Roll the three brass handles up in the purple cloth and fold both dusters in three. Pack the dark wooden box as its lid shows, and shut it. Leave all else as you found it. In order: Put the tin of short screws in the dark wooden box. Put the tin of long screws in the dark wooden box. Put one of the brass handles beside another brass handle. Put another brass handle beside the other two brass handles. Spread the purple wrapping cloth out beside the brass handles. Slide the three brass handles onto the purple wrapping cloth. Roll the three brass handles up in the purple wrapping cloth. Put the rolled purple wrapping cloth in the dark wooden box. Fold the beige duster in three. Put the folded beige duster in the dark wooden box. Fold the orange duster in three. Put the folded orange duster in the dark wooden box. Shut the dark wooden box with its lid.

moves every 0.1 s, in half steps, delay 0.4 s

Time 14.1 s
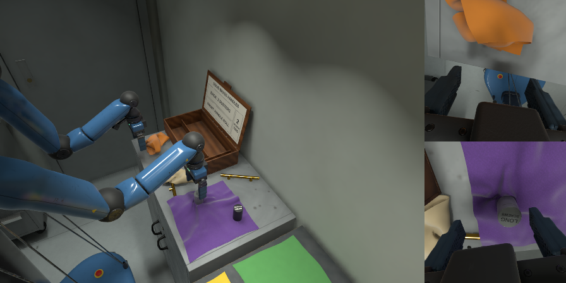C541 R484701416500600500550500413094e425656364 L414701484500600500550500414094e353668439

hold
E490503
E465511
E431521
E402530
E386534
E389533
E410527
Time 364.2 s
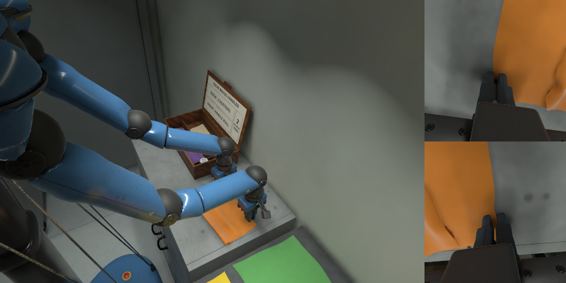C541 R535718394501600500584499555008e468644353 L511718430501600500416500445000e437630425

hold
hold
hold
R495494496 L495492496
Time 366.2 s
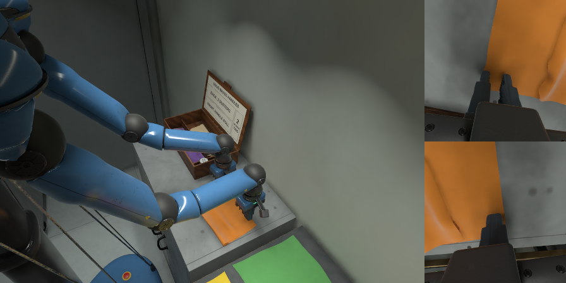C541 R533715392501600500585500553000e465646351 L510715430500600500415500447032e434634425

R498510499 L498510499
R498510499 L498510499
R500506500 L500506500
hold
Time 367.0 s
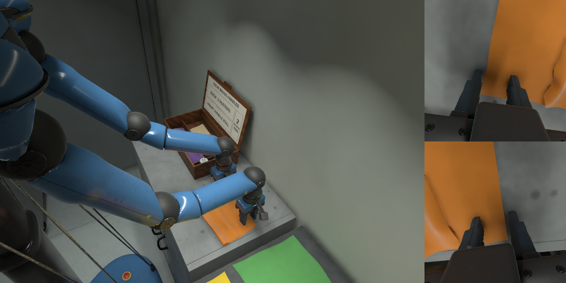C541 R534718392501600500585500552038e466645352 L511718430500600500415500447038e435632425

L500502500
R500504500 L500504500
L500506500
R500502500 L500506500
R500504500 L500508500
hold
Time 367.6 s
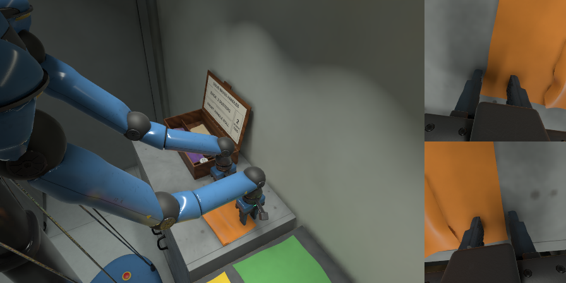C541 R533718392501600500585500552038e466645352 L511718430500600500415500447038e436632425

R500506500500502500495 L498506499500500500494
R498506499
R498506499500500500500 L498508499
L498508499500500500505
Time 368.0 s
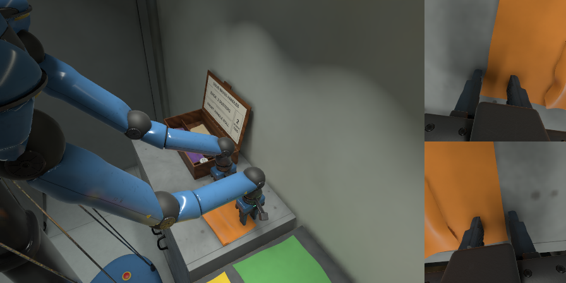C541 R533718392501600500585499552038e466645352 L511719430500600500415500447038e437631425

L500508500
hold
hold
hold
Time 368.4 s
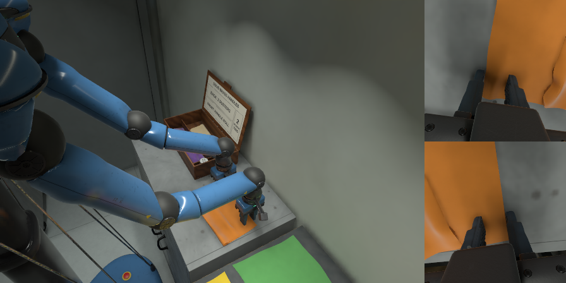C541 R533718392501600500586499552033e466645352 L510719430500600500415500447032e437631425

L500508500501500498497
L500508500501500498490
L500508500500500500497
hold
L499508502500500500509
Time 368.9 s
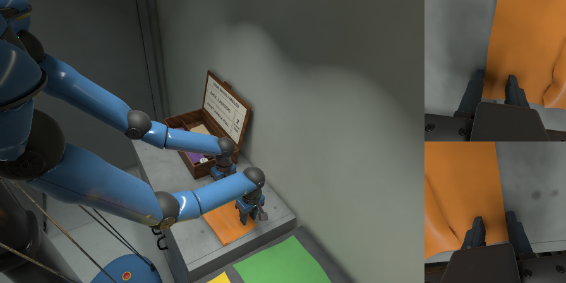C541 R533718392501600500585499552033e466645352 L510719430500600500415500448033e437631425

hold
hold
hold
L498508499
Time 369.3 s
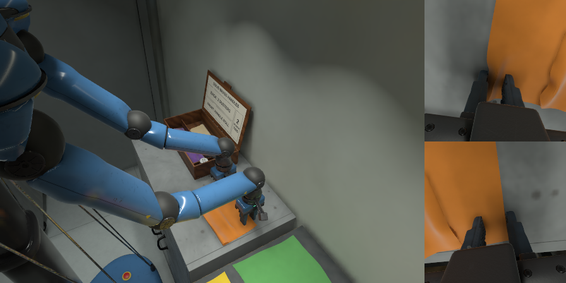C541 R533718392501600500585499552033e466645352 L510719430500600500415500448023e437631425

hold
hold
L498510499
hold
L498508499
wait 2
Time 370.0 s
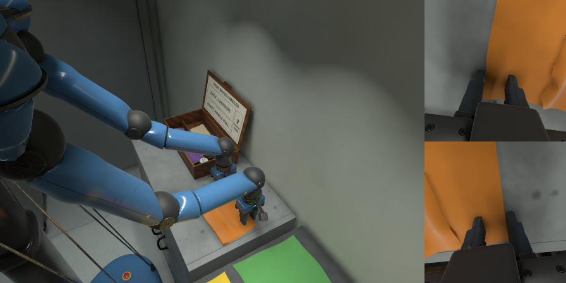C541 R533718392501600500585500552033e466645352 L511719430500600500415500448032e437630425

R500508500
R500506500
L498510499
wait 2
L498508499
R500508500
hold
R500506500
L498510499
hold
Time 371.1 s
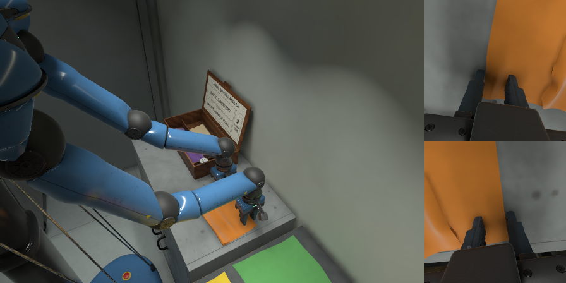C541 R533718392501600500585499552033e466645352 L511719430500600500415500448032e437630425

hold
hold
L498508499
hold
R500508500
L498510499
R500506500
hold
hold
L498508499
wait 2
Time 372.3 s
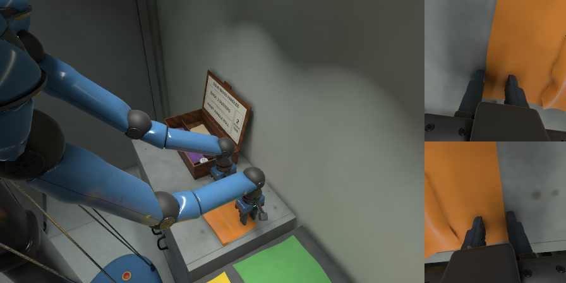C541 R533718392501600500585499552033e466645352 L511719430500600500415500448032e437630425

hold
L498510499
hold
R500506500500500500494 L498510499498500499494
R498506499 L496510499
R496508499500500500490 L494508498500500500490
R495508496 L493510496
R493506496500500500490 L493508496501500498493
R495506496500500500493 L491508495
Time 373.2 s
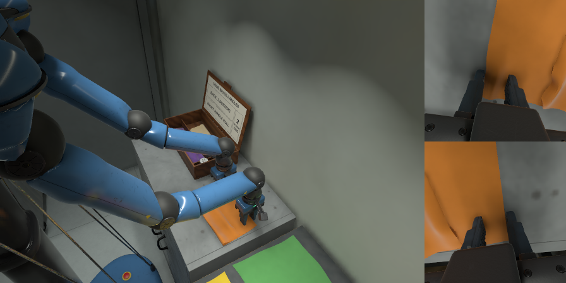C541 R533718392501600500586499552032e466645352 L511719430500600499415500448032e437631425

R495506496500500500490 L492510498500500500495
R495506496 L493510496
R495508496500500500495 L493510496500500500497
R495508496
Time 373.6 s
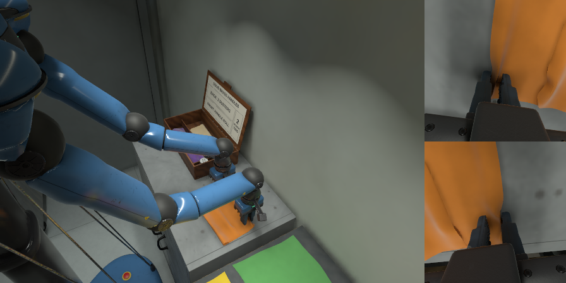C541 R532718391501600500586500552015e464646351 L509719429500600500415500448015e434633425

R495508496500500500495 L494508498
R495506496500500500495 L494510498499500502495
L494510498
hold
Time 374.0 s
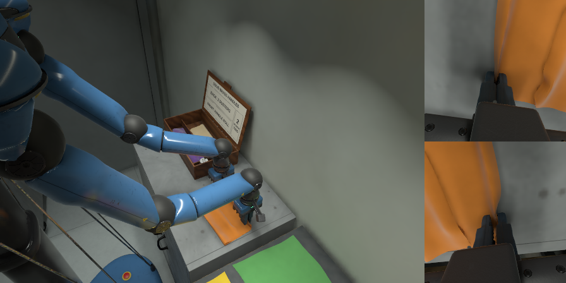C541 R531718391501600500586499552009e463647350 L508719428501600500415501448005e433635424

R498508499
hold
hold
hold
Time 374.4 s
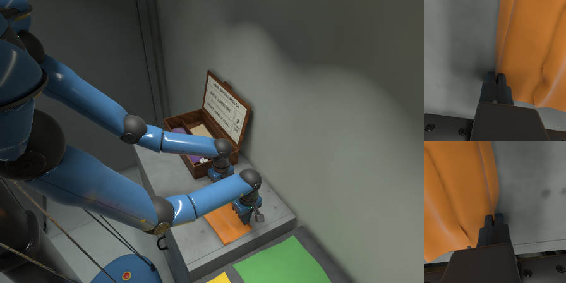C541 R531718391502600500586499552003e462647350 L508719428500600500415500448003e432635424

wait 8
R499506498
hold
R500508500 L496508499
hold
hold
R500506500 L496510501
hold
hold
hold
hold
R500508500
hold
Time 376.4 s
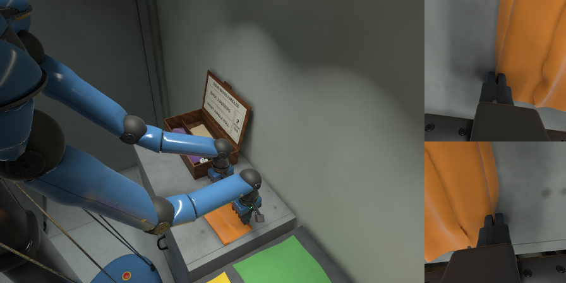C541 R531718391501600500586499552003e463647350 L508719428500600500415500448003e432635424

hold
R500506500
hold
hold
hold
hold
hold
hold
R500508500
hold
R500506500
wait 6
L498512501
R500508500
L496510501
hold
R500506500
hold
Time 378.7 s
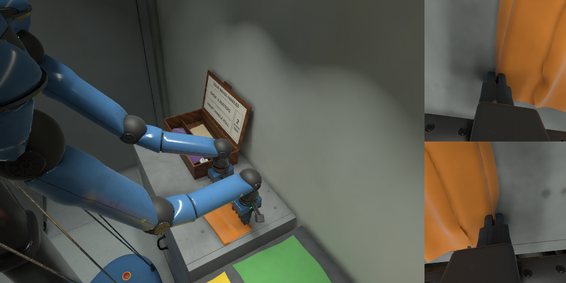C541 R530718391501600500586499552003e463647350 L508719428500600500415500448003e433635424

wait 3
R498498499 L496500499
R499488498 L496490499
R499480498 L498482499
R496476499 L496476499
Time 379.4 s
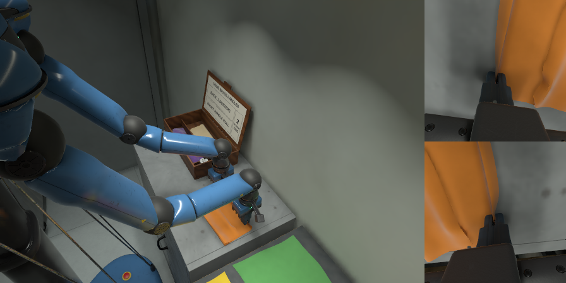C541 R531718391501600500586499552003e463647350 L508719428500600500415500448003e432635424

R496476499 L496476499
R498478499 L498478499
R498488499 L498488499
hold
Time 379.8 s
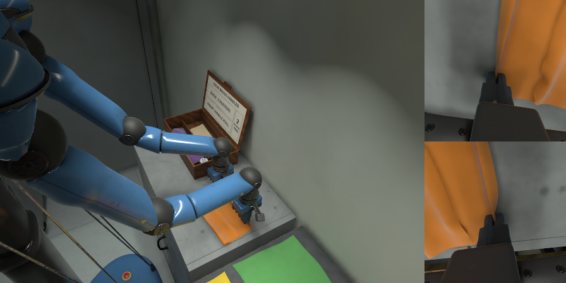C541 R530716390501600500586499552003e461648349 L508716428500600500415500448003e430637424

R502500501
hold
hold
hold
